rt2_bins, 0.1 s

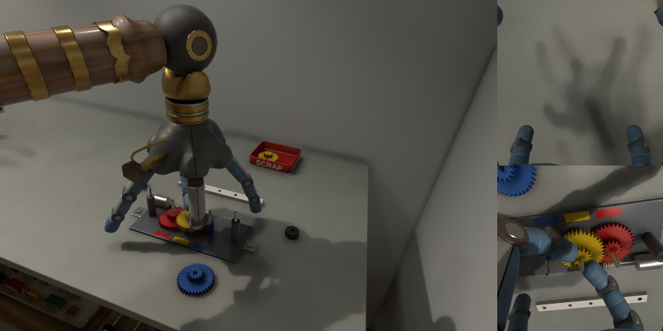R 500 -586 34, 0 0 -100, 80 60 0, 14, tips 0 -17 163, 128 0 172, 1 17 163, -116 0 177. L 516 76 134, -13 -71 -69, -94 -12 31, 195, tips 0 110 179, 110 0 179, 0 -110 179, -110 0 179. Base. Camera 142 -796 374, 82 26 -50, 34 -94 6

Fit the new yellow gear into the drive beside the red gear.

0 128 128 128 128 128 128 224 128 124 128 130 128 126 128 132 128 123 128 126 128 128 128 128 128 128 0 128 128 128 128 128 128 128 128 128 128 128 128 128 128 128
